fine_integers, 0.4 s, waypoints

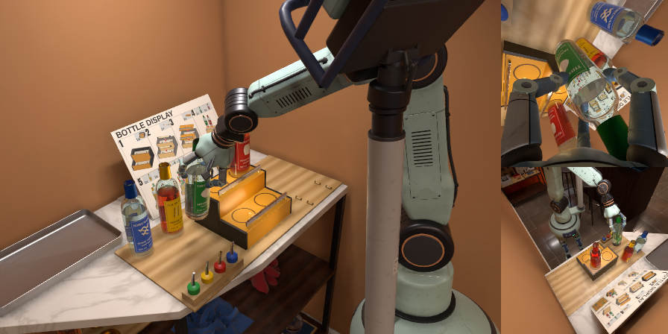R 448 244 259, 55 12 -83, 81 16 56, 57, tips 0 -34 145, 36 18 146, -32 16 146. Base. Camera -332 705 806, 67 -54 -51, -63 -78 -1
44773,24397,25887,17095,20901,6479,5731,0,-3397,14498,3567,1805,14627,-3235,1580,14604,0,0,0

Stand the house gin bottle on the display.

49073,18165,31634,17434,21364,5778,4236,0,-347,13135,-832,-187,12126,1168,-211,12004,14,-2,0
